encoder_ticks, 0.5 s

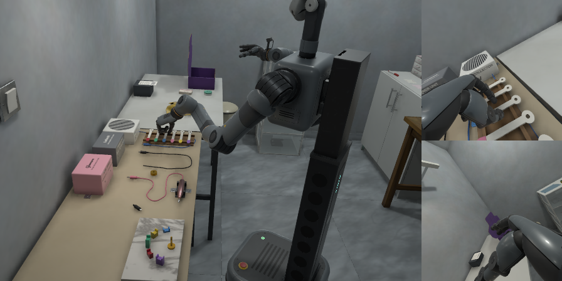R joints -8 16 40 138 -144 58 -109, 506 -375 386, 88 40 -26, 43 -90 10, 96, tips 17 -13 122, 29 106 123, 6 107 125, -18 107 121. L joints 31 12 -38 76 -7 -72 82, 666 77 37, 12 -17 -98, -86 -52 -2, 4, tips 26 -29 124, 25 -63 125, 6 -36 73, -12 -33 68. Torso joints 671. Camera -317 1296 818, 45 -76 -46, -85 -53 5
1960,2235,2504,3614,414,2710,803,96,17,-13,122,29,106,123,6,107,125,-18,107,121,2397,2179,1614,2913,1974,1228,2976,4,26,-29,124,25,-63,125,6,-36,73,-12,-33,68,671

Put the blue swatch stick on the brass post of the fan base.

1960,2235,2505,3614,415,2710,803,96,17,-13,122,29,106,124,6,107,125,-18,107,121,2403,2191,1586,2894,1982,1249,3001,3,26,-29,124,25,-63,125,6,-36,74,-13,-33,69,671
